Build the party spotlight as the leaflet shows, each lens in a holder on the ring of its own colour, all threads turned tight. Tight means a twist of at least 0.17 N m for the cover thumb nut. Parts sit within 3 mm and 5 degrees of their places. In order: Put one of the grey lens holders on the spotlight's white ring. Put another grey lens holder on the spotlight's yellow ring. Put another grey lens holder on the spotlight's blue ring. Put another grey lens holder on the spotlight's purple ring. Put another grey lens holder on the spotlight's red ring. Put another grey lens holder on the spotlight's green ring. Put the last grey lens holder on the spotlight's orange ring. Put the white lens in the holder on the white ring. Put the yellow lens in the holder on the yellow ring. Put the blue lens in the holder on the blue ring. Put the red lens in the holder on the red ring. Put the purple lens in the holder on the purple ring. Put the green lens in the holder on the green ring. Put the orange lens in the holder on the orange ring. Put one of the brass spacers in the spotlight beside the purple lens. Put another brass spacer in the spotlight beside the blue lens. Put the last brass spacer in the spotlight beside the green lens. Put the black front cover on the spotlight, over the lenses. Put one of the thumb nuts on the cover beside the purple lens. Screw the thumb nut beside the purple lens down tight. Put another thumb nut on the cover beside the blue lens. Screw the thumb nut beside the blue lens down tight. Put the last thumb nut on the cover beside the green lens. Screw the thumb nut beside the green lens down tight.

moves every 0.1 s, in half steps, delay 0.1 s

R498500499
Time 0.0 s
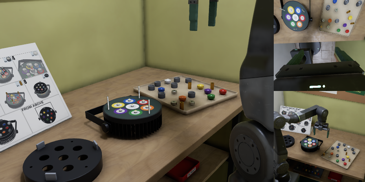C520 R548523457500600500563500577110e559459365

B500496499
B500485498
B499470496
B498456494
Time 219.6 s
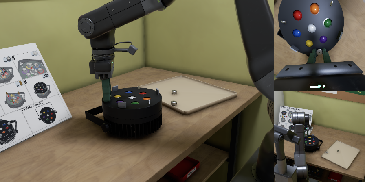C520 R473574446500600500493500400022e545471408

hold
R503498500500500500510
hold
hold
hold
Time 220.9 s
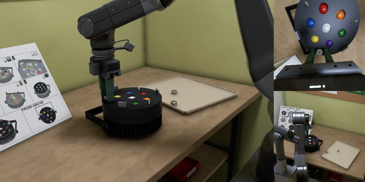C520 R473574446501600500572500431032e545471408

R503498500500392500500
R503498500500392500500
R503498500500392500500
R503498500500392500500
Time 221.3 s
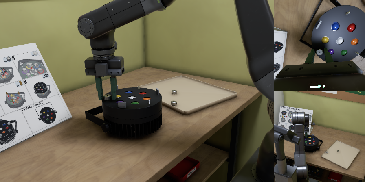C520 R473574446500600501600500506032e545471408

R503498500500392500500
R503498500500392500500
R503500500500392500500
R503500500498392499500
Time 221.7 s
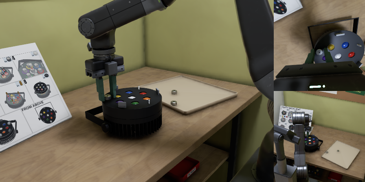C520 R473574446500600501564500577032e545471408

R503498500498392499500
R503498500500392500500
R503498500502392501500
R501498498500392500500
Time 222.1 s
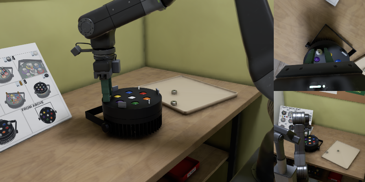C520 R473574446500600500487500599032e545471408

R501498498500392500500
R503498500500392500500
R503498500500392500500
R502498501500392500500
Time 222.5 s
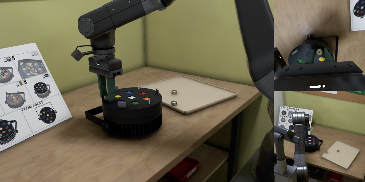C520 R473574446500600500419500558032e545471408

R503500500500392500500
R503498500500392500500
R501498498500392500500
R503498500500392500500
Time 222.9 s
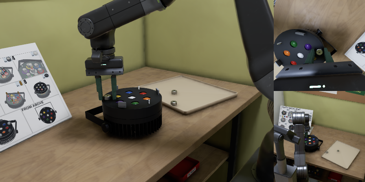C520 R473574446501600500402501480032e545471408

R503498500500392500500
R503498500500392500500
R503498500499400502500
R503498500499438502500
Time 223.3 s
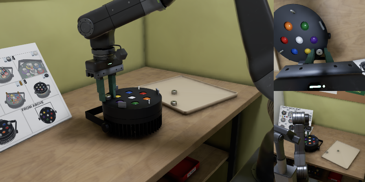C520 R473574446500600500446500416032e545471408

R502498501500478500500
hold
hold
R503498500502500501468
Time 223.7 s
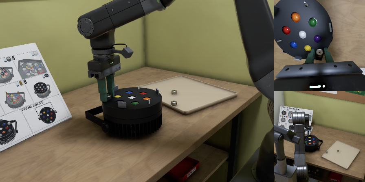C520 R473574446501600500455500411032e545471409

hold
hold
hold
hold
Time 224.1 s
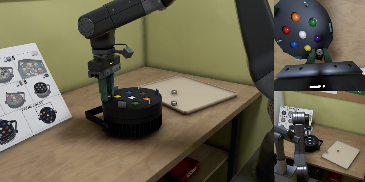C520 R473574446500600501455501411022e545471408

R503500500
R503500500500508500500
R503500500500544500500
R503500500500584500500
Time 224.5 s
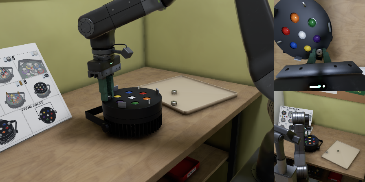C520 R473574446500600501443501418022e545471408

R503500500500600500500
R503500500500602500500
R503500500499604502500
R503498500499604502500
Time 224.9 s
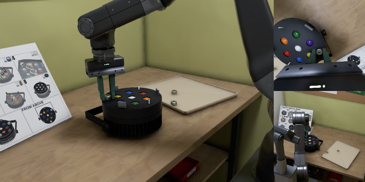C520 R473574446500600500402500482022e545471408

R503498500500604500500
R503498500500604500500
R501498498502604501500
R501498498502604501500
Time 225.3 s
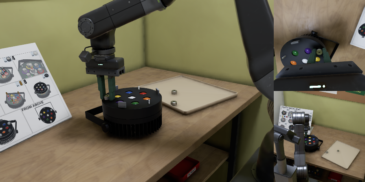C520 R473574446500600500418500557022e545471408

R501498498500602500500
R501498498500602500500
R500498500502604501500
R500498500502604501500
